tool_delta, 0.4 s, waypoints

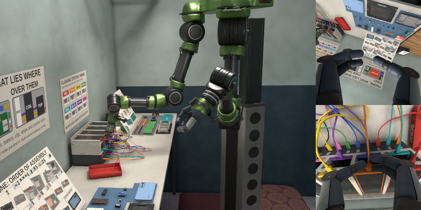R -299 597 1803, -23 97 3, -11 0 -99, 10, tips 0 -14 130, 12 12 131, -12 14 131. L 63 339 1093, -68 68 28, -13 26 -96, 20, tips 0 19 129, 12 -18 130, -12 -18 131. Base. Camera 735, -1 23 97, 100 3 0

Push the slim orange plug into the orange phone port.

R500500500500500500490t500503498i500494500m500497499 L500500500500500500499t500500501i500499500m500500500 B500500500
